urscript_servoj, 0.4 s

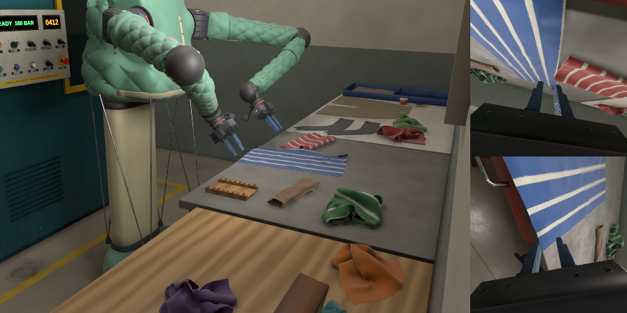R joints 83 29 -132 137 14 -87 34, 506 -66 840, 65 5 -76, 76 5 65, 31. L joints 83 49 -125 138 3 -76 -66, 575 157 892, 75 -11 -65, 6 99 -9, 22. Torso joints 756. Base. Camera 1351 -1549 1393, -47 82 -32, 86 51 2
servoj([1.4552, 0.5128, -2.2970, 2.3873, 0.2367, -1.5106, 0.5880]) # right
rq_move(184) # right
servoj([1.4464, 0.8588, -2.1874, 2.4128, 0.0470, -1.3239, -1.1600]) # left
rq_move(204) # left
set_torso([0.756])
set_base([0.000, 0.000, 0.0000])

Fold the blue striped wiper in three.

servoj([1.4079, 0.5579, -2.2801, 2.3816, 0.1456, -1.4906, 0.5052]) # right
servoj([1.3682, 0.8788, -2.2037, 2.4304, -0.1762, -1.3078, -1.3983]) # left
set_base([0.000, 0.000, 0.0003])
